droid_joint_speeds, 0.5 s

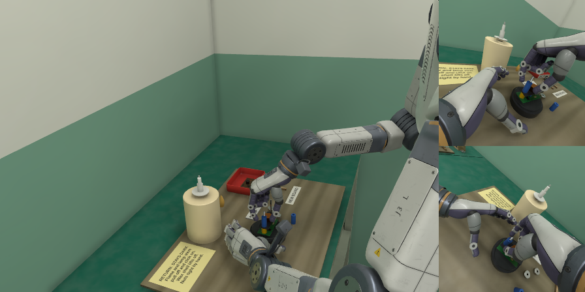R joints 6 19 -40 104 9 -55 30, 450 -33 90, -1 18 -98, 95 31 4, 15, tips 15 25 124, 15 68 125, 7 43 67, -10 41 59, -22 40 54. L joints 16 27 -62 72 2 17 87, 456 -2 49, -1 -87 -50, -97 13 -20, 96, tips 15 24 116, 21 -118 116, 5 -119 118, -12 -119 114, -28 -115 94. Torso joints 868. Base. Camera 181 748 696, 40 -81 -43, -91 -42 -6

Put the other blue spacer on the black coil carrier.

[0.02, 0.02, 0.02, 0.12, 0.02, -0.12, 0.00, 0.83, 0.000, 0.000, 0.000, 0.000, 0.000, 0.000, 0.000, -0.001, 0.009, 0.001, 0.001, 0.006, 0.002, -0.002, 0.009, 0.00, 0.00, 0.00, 0.00, 0.00, 0.00, 0.00, 0.00, 0.000, 0.000, 0.000, 0.000, 0.000, 0.000, 0.000, 0.000, 0.000, 0.000, 0.000, 0.000, 0.000, 0.000, 0.000, 0.000, 0.000, 0.000, 0.000]
